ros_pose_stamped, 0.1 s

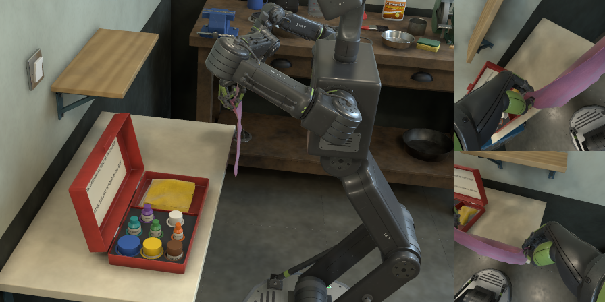R 324 -319 1061, -9 50 -86, 99 -4 -12, 0, tips 15 43 123, 25 52 125, 5 53 124, -10 43 56, -22 42 51. L 324 -83 1055, -11 17 -98, -99 7 12, 0, tips 16 -45 122, 24 -55 125, 6 -54 124, -10 -43 56, -22 -42 51. Base. Camera 210 1626 1965, 6 -84 -53, -99 -10 5
right_pose: {position: {x: 0.3237, y: -0.3190, z: 1.0612}, orientation: {x: -0.705, y: -0.658, z: -0.145, w: 0.220}}
right_gripper: {position: 0.0000}
right_thumb: {thumb_x: 0.0152, thumb_y: 0.0425, thumb_z: 0.1226}
right_index: {index_x: 0.0246, index_y: 0.0522, index_z: 0.1252}
right_middle: {middle_x: 0.0053, middle_y: 0.0525, middle_z: 0.1240}
right_ring: {ring_x: -0.0099, ring_y: 0.0433, ring_z: 0.0562}
right_little: {little_x: -0.0219, little_y: 0.0419, little_z: 0.0513}
left_pose: {position: {x: 0.3241, y: -0.0830, z: 1.0554}, orientation: {x: -0.675, y: 0.731, z: 0.101, w: 0.020}}
left_gripper: {position: 0.0000}
left_thumb: {thumb_x: 0.0162, thumb_y: -0.0447, thumb_z: 0.1218}
left_index: {index_x: 0.0243, index_y: -0.0549, index_z: 0.1248}
left_middle: {middle_x: 0.0059, middle_y: -0.0541, middle_z: 0.1237}
left_ring: {ring_x: -0.0100, ring_y: -0.0433, ring_z: 0.0559}
left_little: {little_x: -0.0218, little_y: -0.0416, little_z: 0.0511}
base: {forward: 0.0000, left: 0.0000, turn_left: 0.000}

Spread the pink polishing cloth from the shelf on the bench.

right_pose: {position: {x: 0.3407, y: -0.3193, z: 1.0595}, orientation: {x: -0.704, y: -0.662, z: -0.154, w: 0.208}}
right_thumb: {thumb_x: 0.0175, thumb_y: 0.0586, thumb_z: 0.1158}
right_index: {index_x: 0.0216, index_y: 0.0426, index_z: 0.1211}
right_middle: {middle_x: 0.0051, middle_y: 0.0445, middle_z: 0.1199}
right_ring: {ring_x: -0.0102, ring_y: 0.0427, ring_z: 0.0564}
right_little: {little_x: -0.0208, little_y: 0.0414, little_z: 0.0520}
left_pose: {position: {x: 0.3413, y: -0.0829, z: 1.0545}, orientation: {x: -0.677, y: 0.730, z: 0.086, w: 0.032}}
left_thumb: {thumb_x: 0.0169, thumb_y: -0.0574, thumb_z: 0.1164}
left_index: {index_x: 0.0221, index_y: -0.0463, index_z: 0.1218}
left_middle: {middle_x: 0.0055, middle_y: -0.0473, middle_z: 0.1205}
left_ring: {ring_x: -0.0101, ring_y: -0.0435, ring_z: 0.0556}
left_little: {little_x: -0.0214, little_y: -0.0416, little_z: 0.0512}
base: {forward: 0.0000, left: -0.0001, turn_left: 0.000}
